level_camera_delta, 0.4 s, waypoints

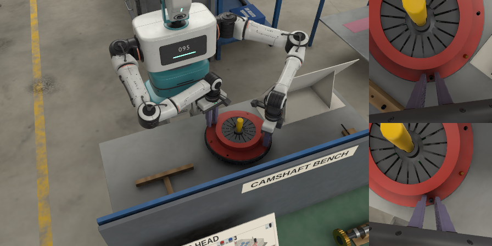R 70 1139 987, 0 100 0, -82 0 -57, 22. L 307 1141 867, 0 100 0, 46 0 89, 22. Base. Camera 1203, -4 75 66, 100 5 0

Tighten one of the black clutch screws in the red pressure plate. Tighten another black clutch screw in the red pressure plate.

R499502500500395499500 L500502501500392500500 B500500500
